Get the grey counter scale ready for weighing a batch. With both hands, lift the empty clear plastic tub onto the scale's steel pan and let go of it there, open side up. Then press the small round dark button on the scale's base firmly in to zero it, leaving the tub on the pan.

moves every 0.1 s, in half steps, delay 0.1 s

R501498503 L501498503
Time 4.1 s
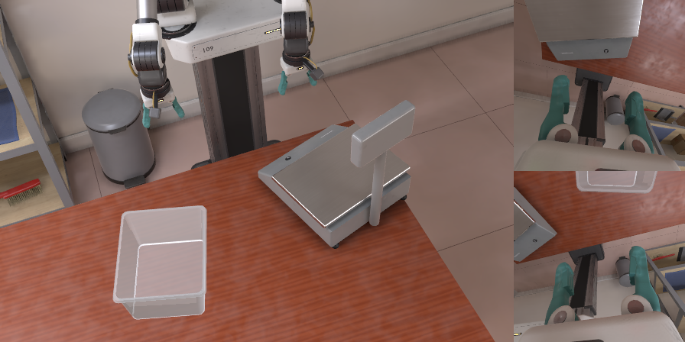C550 R417795545500600500406500467072e417704614 L500807580500600500406500467072e500705641

R501504503 L501504503
R501516503e501518498 L501516503e501518498
R501534503e500536500 L499534502e501536498
R501548503e501548498 L499548502e499548497
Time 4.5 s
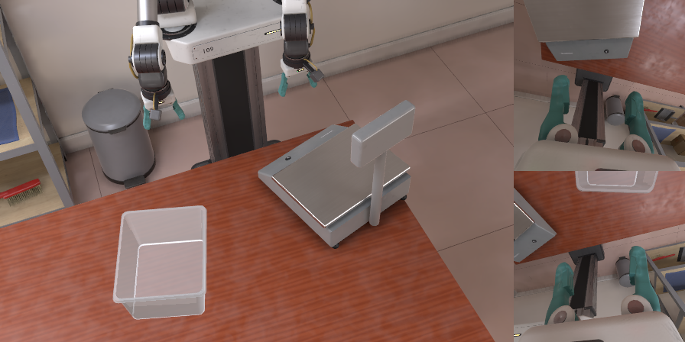C550 R417798545500600500406500467072e417706614 L500810580500600501406500467072e500706641

R499552502e500548496 L501554503e500550496
R499550502e500546496 L501550503e500548496
R501544503e501544498 L501544503e501546498
R501540503e500544500 L501540503e500544500
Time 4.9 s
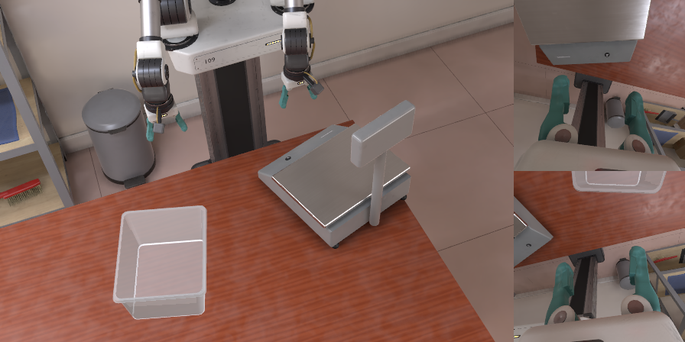C550 R417809545500600500406500467072e417715613 L500820580500600501406500467072e500716640

R501532503e500542504 L501534503e500542504
R501516503e500530506 Le501530509
L499504502
hold
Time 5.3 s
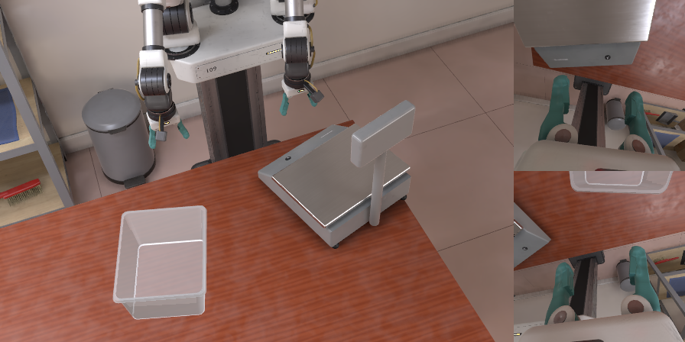C550 R417814545500600500406500467072e417723614 L500826580500600500406500467072e500724641

hold
L501500503
hold
R496500498 L494500498497500501500
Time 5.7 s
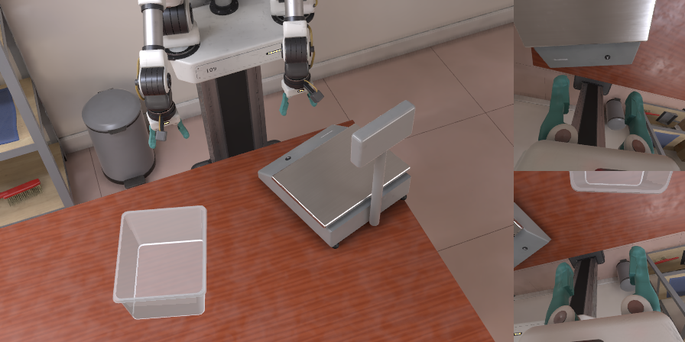C550 R417814545500600500406500467072e417723614 L500826580500600501406500467072e500724641

R485506489498502499500 L476502484493502501500
R471514477497506497500 L456504465487504501500
R455522462494508493500 L433508446478506500500
R444528453493508491500 L419512434471508501500
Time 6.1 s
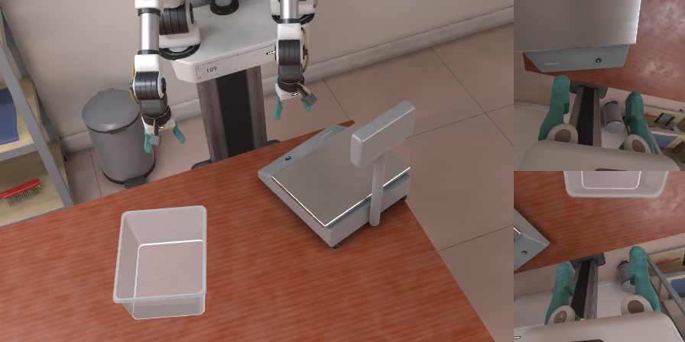C550 R413816542502600499405501470072e417725611 L494827575499600494405498469072e499725640

R441532450493510491500 L411514428469510502500
R443534450492512492500 L410514426467510501500
R445534449490512492500 L411514426464510503500
R443536448491512490500 L412516425464510503500
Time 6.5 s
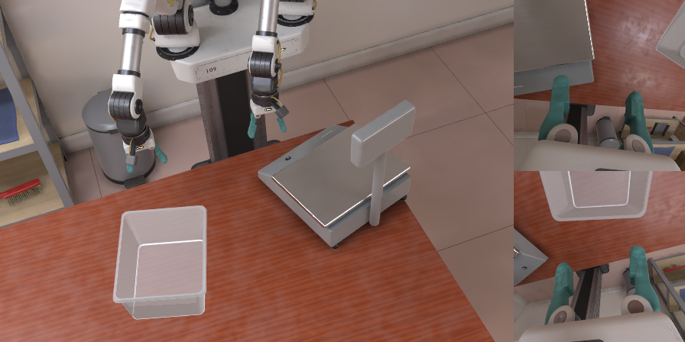C550 R402823531508600494403506476072e412730602 L477830560498596474403492476072e493729633

R446538447491512490500 L412518425464510503500
R448542448490512492500 L413522423464510503500
R452544450490512492500 L414524425464510503500
R453546450490512492500 L418528427464510503500
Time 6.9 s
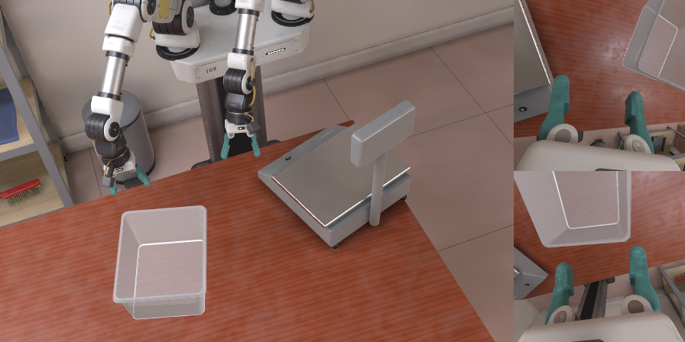C550 R390832520514598488402512484072e405739592 L459835544494588452402486485072e482737627

R457548452491512490500 L420532426464510503500
R461554453491510490500 L423538425464510503500
R468558457492510492500 L432542429467510501500
R476556464492510494500 L443544439471510501500
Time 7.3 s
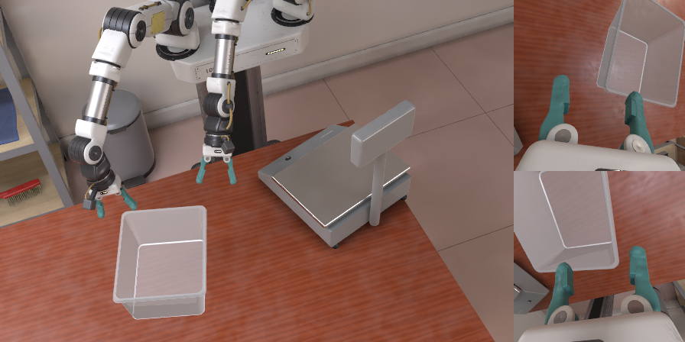C550 R382843510520596482402518490072e397752584 L443842528489575434402482496072e466751622

R487544475493508495500 L460540455478508502500
R495528487 L477528473484504502500
R500512496 L491512490
R502502501
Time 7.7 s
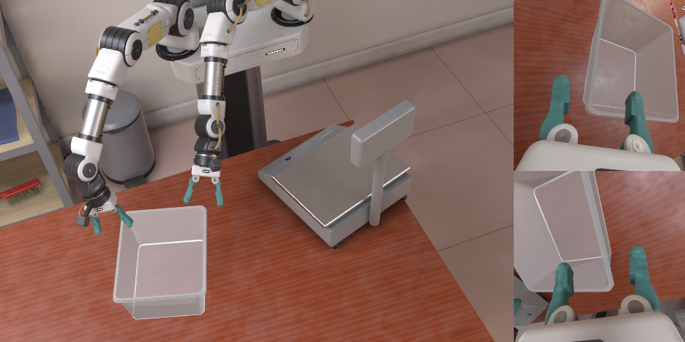C550 R379851505521595479402521494072e393763580 L435850519486566426402482502072e458768620

hold
hold
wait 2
R503496503 L503496503
R504494506 L505494504
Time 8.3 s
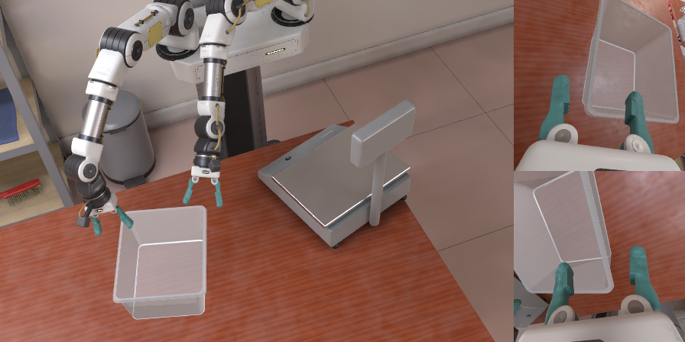C550 R379851504521595479402521494072e393763580 L435850519486565425402481502072e457769620

hold
hold
hold
R503518497 L499520493
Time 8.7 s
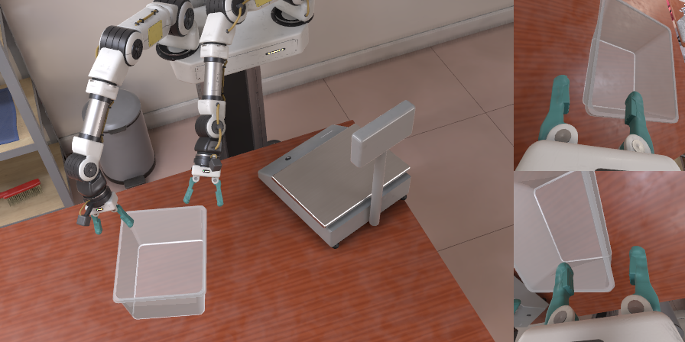C550 R379851505521595478402520494072e393763580 L435849520486565425402481502072e457768620

R508542492 L496542483
R512562486 L496564472
R513570484 L495572470
R512562488 L495564474
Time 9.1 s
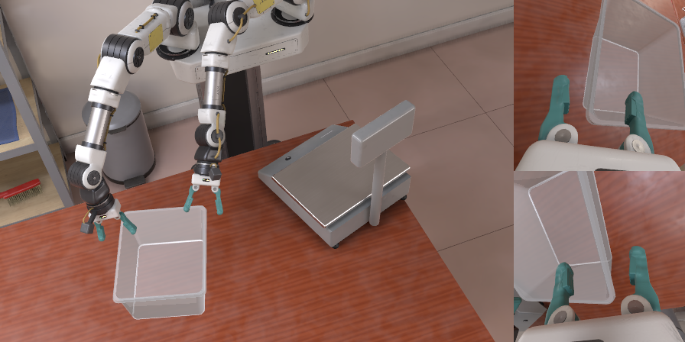C550 R380858503521595479402521494072e393769578 L434857516486565425402482502072e458777617

R507542494 L496542483
R504520500 L498520495
hold
L501498503
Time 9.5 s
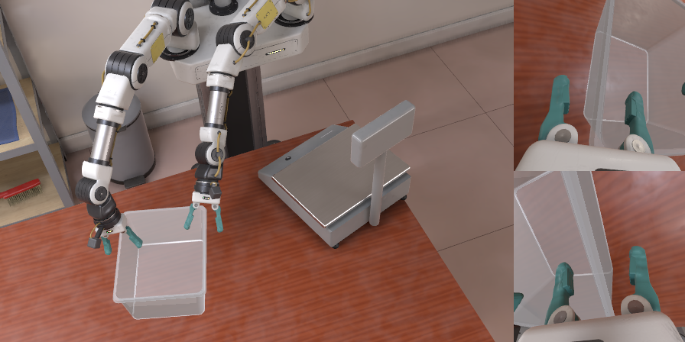C550 R382869500521595479402521494072e394779576 L433867511486565425402482502072e461791614

R501498503500500500460 L501498503500500500460
R501498503500500500460 L501498503500500500460
R501498503500500500460 L503498503500500500460
hold
